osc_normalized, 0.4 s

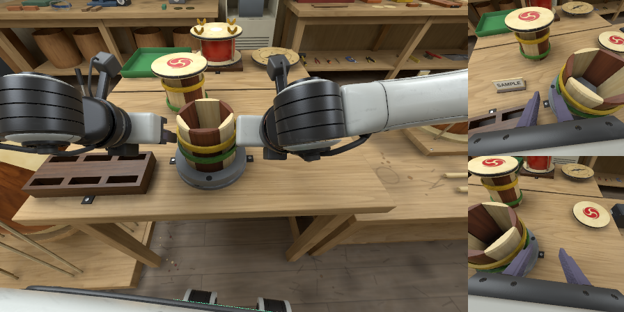R 468 -22 94, 64 11 -76, 12 -99 -5, 68. L 453 210 96, 66 -3 -75, 1 -100 6, 32. Base. Head 6 49. Camera 147 8 402, 65 6 -76, 10 -100 0

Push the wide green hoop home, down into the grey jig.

[-0.018, 0.122, -0.015, 0.059, 0.008, 0.047, -0.06, -0.001, -0.115, -0.025, -0.047, -0.005, -0.054, 0.50, 0.000, 0.000, 0.000, 0.000, 0.000]
